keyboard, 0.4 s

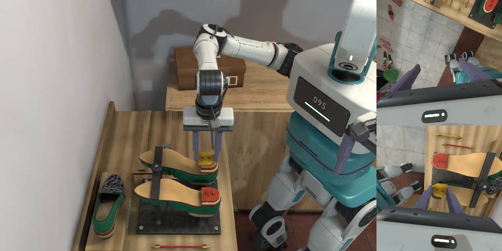R 55 783 758, 0 100 1, -100 0 3, 45. L 379 637 519, 0 100 0, -49 0 87, 128. Camera 1857, 0 66 75, 100 0 0

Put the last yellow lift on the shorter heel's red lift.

R> d9 f15 s74 q1 x9
